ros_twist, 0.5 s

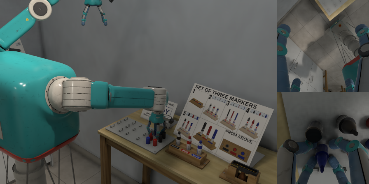R 566 -284 24, -1 0 -100, -63 78 0, 32, tips 0 -23 123, 22 0 123, 0 23 123, -23 0 123. L 476 51 578, 0 0 -100, 0 -100 0, 126, tips 0 73 123, 73 0 123, 0 -73 123, -73 0 123. Base. Camera -488 -851 751, 77 51 -38, 56 -83 3

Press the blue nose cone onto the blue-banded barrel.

right_twist: {linear: {x: 0.000, y: 0.001, z: 0.000}, angular: {x: 0.00, y: 0.00, z: 0.00}}
right_gripper: {position: 0.021}
right_thumb: {thumb_x: 0.000, thumb_y: 0.011, thumb_z: 0.000}
right_index: {index_x: -0.007, index_y: 0.000, index_z: 0.002}
right_middle: {middle_x: 0.000, middle_y: -0.010, middle_z: 0.000}
right_ring: {ring_x: 0.009, ring_y: 0.000, ring_z: 0.000}
left_twist: {linear: {x: 0.000, y: 0.000, z: 0.000}, angular: {x: 0.00, y: 0.00, z: 0.00}}
left_gripper: {position: 0.126}
left_thumb: {thumb_x: 0.000, thumb_y: 0.000, thumb_z: 0.000}
left_index: {index_x: 0.000, index_y: 0.000, index_z: 0.000}
left_middle: {middle_x: 0.000, middle_y: 0.000, middle_z: 0.000}
left_ring: {ring_x: 0.000, ring_y: 0.000, ring_z: 0.000}
cmd_vel: {linear: {x: 0.000, y: 0.000}, angular: {z: 0.000}}
